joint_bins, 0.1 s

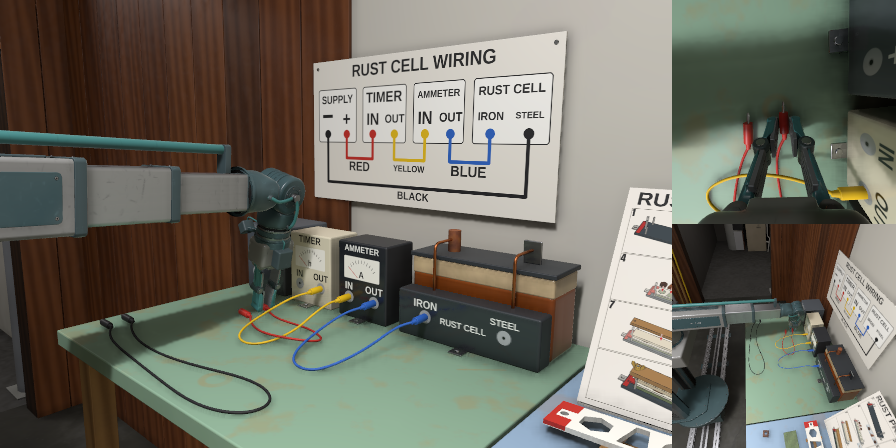R joints -6 86 120 120 15 -84 -82, 750 126 819, 2 26 -97, 100 -7 0, 15. Torso joints 597. Camera 103 -687 1141, 71 68 -16, 69 -72 0

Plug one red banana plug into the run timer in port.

128 128 128 128 128 128 128 1 128
